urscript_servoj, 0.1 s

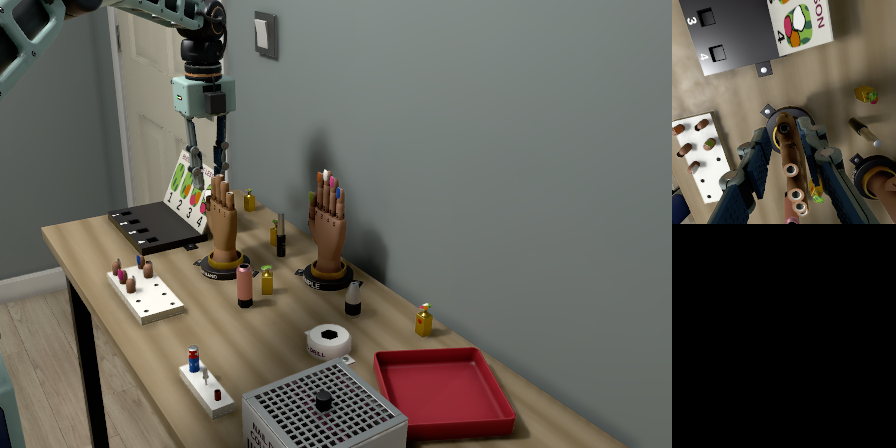R joints -51 61 -20 49 18 72 123, 523 459 170, 1 1 -100, 100 4 1, 30. Torso joints 402. Base. Camera 65 -604 575, 53 75 -40, 82 -57 3
servoj([-0.8913, 1.0645, -0.3509, 0.8506, 0.3215, 1.2604, 2.1428])
rq_move(199)
set_torso([0.402])
set_base([0.000, 0.000, 0.0000])

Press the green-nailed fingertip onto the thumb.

servoj([-0.9063, 0.9816, -0.3413, 0.9013, 0.2949, 1.2895, 2.0596])
rq_move(209)
